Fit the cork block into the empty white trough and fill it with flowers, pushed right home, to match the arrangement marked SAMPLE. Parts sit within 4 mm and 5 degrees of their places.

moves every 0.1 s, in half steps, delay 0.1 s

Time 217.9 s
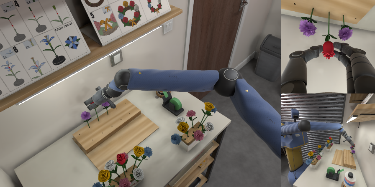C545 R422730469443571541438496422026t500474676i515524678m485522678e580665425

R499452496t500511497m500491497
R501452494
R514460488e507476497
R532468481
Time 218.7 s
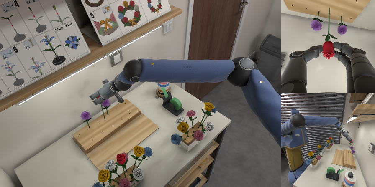C545 R439712461443571542438496422026t500474676i515524678m485522678e597653429

R591456458500492498500e589476522
R593460460500490498500e596478520
R595460460500488498500e598486518
R595462460498486498500e601492516
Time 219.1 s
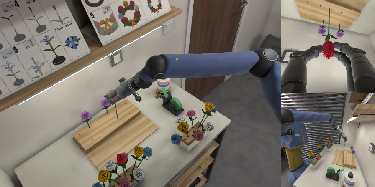C545 R457704453440570539442497418026t500474676i515524678m485522678e613648433

R596462463498484498500e605492513
R594464464500484500500e606500511
R596466465500484500500e606504507
R598468467500484498500e609506504
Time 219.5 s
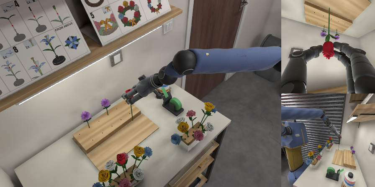C545 R479696446436570533452497412026t500474676i515524678m485522678e637646435

R599466467500482498500e612510500
R599468467500482500500e613516496
R601472472500482500500e616518491
R602476474500482498500e614520486
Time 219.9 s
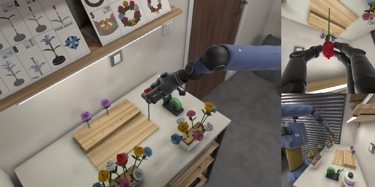C545 R501689439432569525463498407026t500474676i515524678m485522678e661647435

R604478476500482498500e615524482
R606480479500482500500e618530477
R607488481500482500500e619538473
R606496485498482498500e618540469
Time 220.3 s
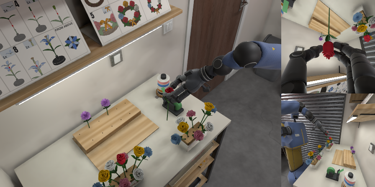C545 R524685434429568518475499403026t500474676i515524678m485522678e686651431

R605508491498484498500
R601522494500484500500
R589544500500486500500
R576566506500488500500
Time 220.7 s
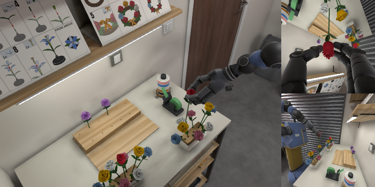C545 R548689433427568510486500401026t500474676i515524678m485522678e711660423

R552582507500490500500e571558468
R529584507500492500500
R512566502500494498500
R503546496
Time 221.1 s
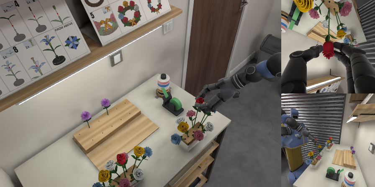C545 R558706435427568505493500400026t500474676i515524678m485522678e725672417

R499520496
R501504496
hold
hold
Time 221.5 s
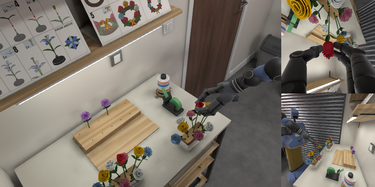C545 R558711435427568504494500400026t500474676i515524678m485522678e726675417

hold
R495504503498500498500
R491510506496500497500
R493514505496500497500
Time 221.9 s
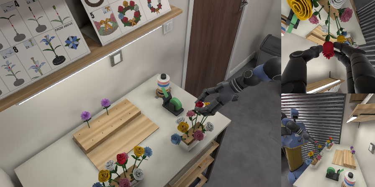C545 R557712436428569503494498400026t500474676i515524678m485522678e724675418

R498514500
R499514496
R499518496
R499520496
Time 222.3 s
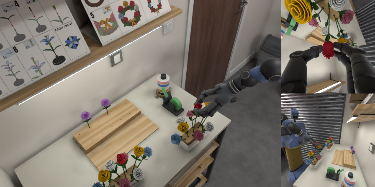C545 R557716436428570503494498400026t500474676i515524678m485522678e724676418

R499522496
R499518496
R501514496e509504494
R500510498
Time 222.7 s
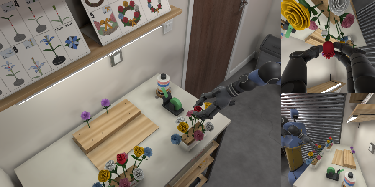C545 R557721436428570503494498400026t500474676i515524678m485522678e725678418

R498508498
hold
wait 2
R500504498t500506498i500496499m500496499
R501504496t500501500i500500501m500500501
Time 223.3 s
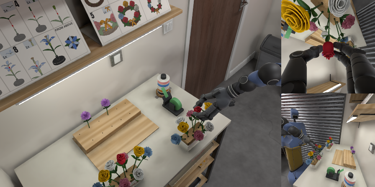C545 R557722436428570503494498400026t500474676i515524677m485522678e725678418

R501504496t500498500i500501500m500502500
Rt500497500i500502500m500503500
Rt500496500i500503500m500504500
R501494496t500492500i500508500m500510500
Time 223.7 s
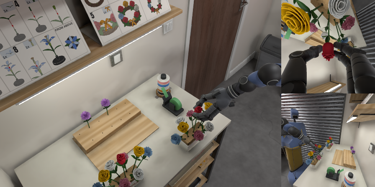C545 R557723436428570503494498400030t500472676i515525678m485523678e725678418

R513484496m500509500
R525470494i500506500m500507500
R534456494
R534440494t500499500m500502500
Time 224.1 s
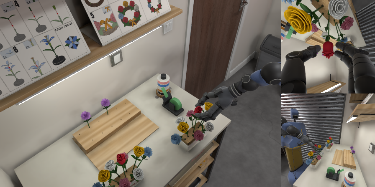C545 R561719436428570503494498400046t500465676i515533678m485533678e729678415

R529422495
R521404496e510474488
R511400496e499464494
R503406496e492468501
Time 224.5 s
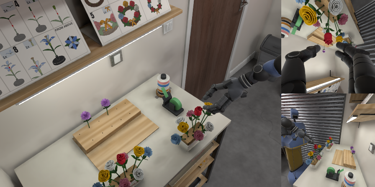C545 R567704435428569503494498400048t500464676i515534678m485534678e732674413

R499426496e494476501
R499454496
R498474498
hold
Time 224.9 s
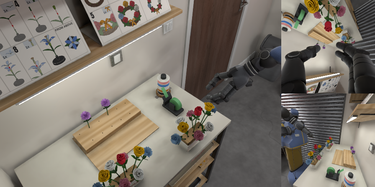C545 R568688435428570503494498400048t500464676i515534678m485535678e729668413

hold
hold
hold
hold
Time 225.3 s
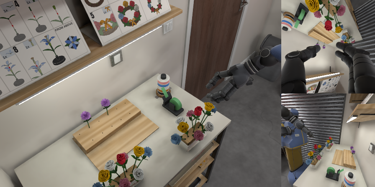C545 R568687435428570503494498400048t500464676i515534678m485535678e729667413

hold
hold
hold
hold
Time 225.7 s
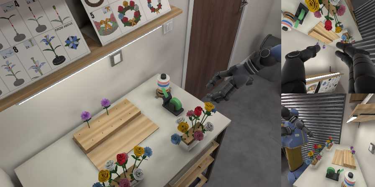C545 R568687435428570503494498400048t500464676i515534678m485535678e729667413

done
